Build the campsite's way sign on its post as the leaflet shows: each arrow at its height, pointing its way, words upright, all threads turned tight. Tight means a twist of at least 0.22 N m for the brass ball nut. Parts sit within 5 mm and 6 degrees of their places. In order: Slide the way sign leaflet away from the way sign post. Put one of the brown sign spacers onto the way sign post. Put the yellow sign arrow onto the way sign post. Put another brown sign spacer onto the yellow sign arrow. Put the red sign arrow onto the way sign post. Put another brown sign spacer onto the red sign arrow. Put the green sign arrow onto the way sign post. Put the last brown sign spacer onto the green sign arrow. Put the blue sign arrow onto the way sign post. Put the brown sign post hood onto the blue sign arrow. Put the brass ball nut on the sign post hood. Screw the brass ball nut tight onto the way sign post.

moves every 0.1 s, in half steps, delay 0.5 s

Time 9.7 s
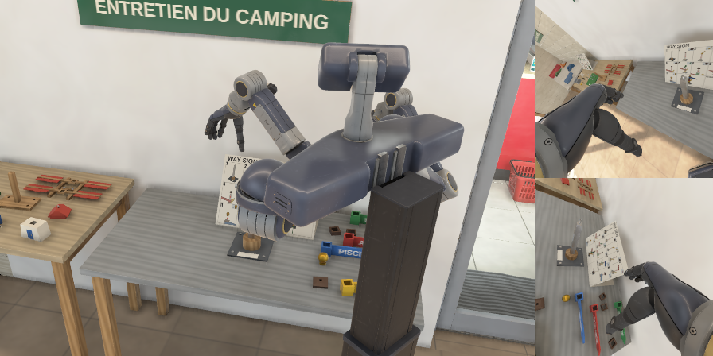C529 R584689640500600500437500578096t515488623i521606624m504606625r487607622l472604602e634691575 L474663592500600500563500423096t515512623i521394624m504394625r487393622l472396602e537663536

B552500447
B549500449
B546499453
B543500456
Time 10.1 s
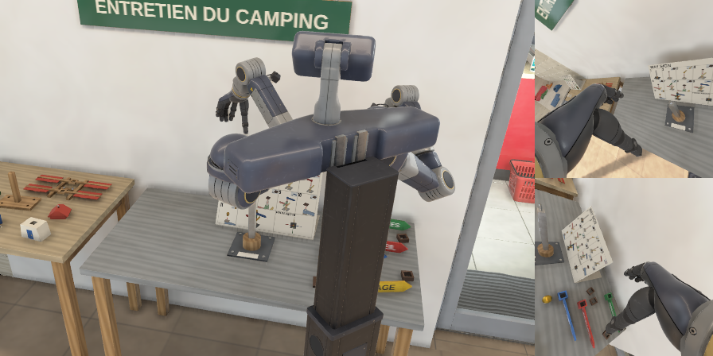C529 R595689653500600500452500588096t515488623i521606624m504606625r487607622l472604602e632691580 L479663626500600500548500412096t515512623i521394624m504394625r487393622l472396602e530663559

B540500459
B536500463
B532500468
B528501472
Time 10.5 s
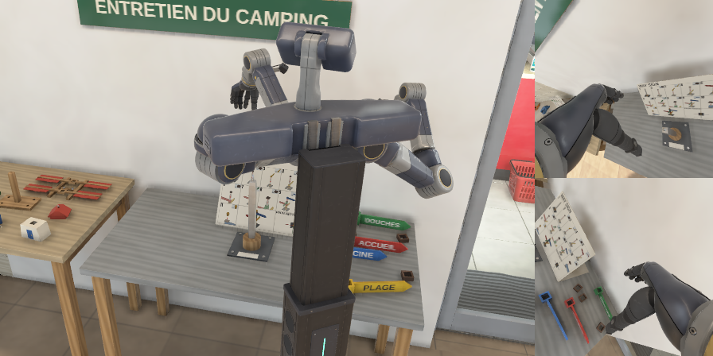C529 R607689662500600500467500594096t515488623i521606624m504606625r487607622l472604602e632691584 L488663654500600500533500406096t515512623i521394624m504394625r487393622l472396602e528663580

B524501475
B519500480
B515500485
B510500490
